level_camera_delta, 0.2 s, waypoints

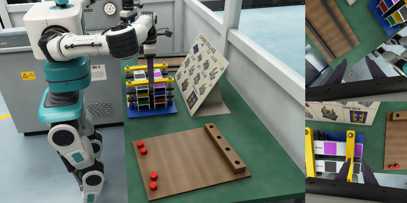R -28 528 1009, 1 100 0, 6 0 -100, 38. L -151 501 1481, 0 100 0, -38 0 -92, 68. Base. Camera 1539, -2 55 84, 100 4 0

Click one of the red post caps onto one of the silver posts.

R504505450500515500500 L500500500 B500500500
